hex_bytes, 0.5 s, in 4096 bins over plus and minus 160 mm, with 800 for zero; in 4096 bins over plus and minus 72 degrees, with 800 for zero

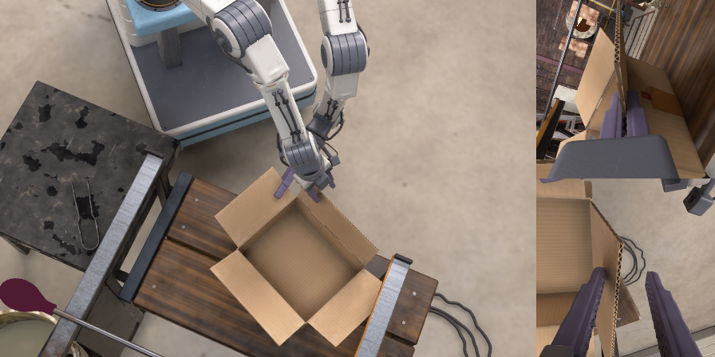R 208 1636 539, 31 95 -7, 72 -19 66, 40. L 104 1711 556, -52 15 -84, -34 87 37, 2. Camera 1802, 4 94 33, 100 -5 0

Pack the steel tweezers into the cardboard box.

8629C49578008008007FB8008007FF800800800FFF
